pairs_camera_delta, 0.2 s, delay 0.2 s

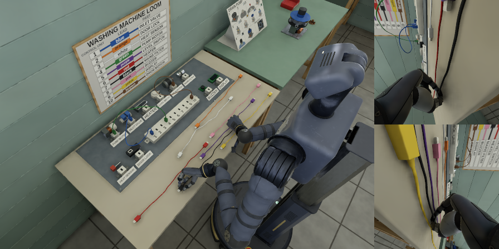R 290 -3 1467, 47 -10 88, -77 -53 36, 5, tips 13 33 124, 16 60 125, 6 45 63, -10 42 57, -22 42 51. L -24 301 1238, -50 85 17, 78 53 -35, 4, tips 15 -33 124, 15 -60 126, 6 -44 70, -10 -40 62, -21 -40 55. Base. Camera 1194, 3 -58 -81

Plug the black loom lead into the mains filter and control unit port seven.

R: position x=+0 y=-4 z=-6 rotation rx=-0.1 ry=+0.1 rz=-0.1 grip=-5 thumb thumb_x=+3 thumb_y=+17 thumb_z=-5 index index_x=+3 index_y=-16 index_z=-6 middle middle_x=+0 middle_y=+0 middle_z=+1 ring ring_x=+0 ring_y=+0 ring_z=+0 little little_x=+0 little_y=+0 little_z=+1 | L: position x=+2 y=-3 z=-4 rotation rx=-0.1 ry=+0.2 rz=-0.2 grip=-4 thumb thumb_x=+2 thumb_y=-18 thumb_z=-6 index index_x=+4 index_y=+20 index_z=-8 middle middle_x=+0 middle_y=+0 middle_z=-5 ring ring_x=+0 ring_y=-1 ring_z=-5 little little_x=+0 little_y=+0 little_z=-3 | base forward=+0 left=+0 turn_left=+0.0
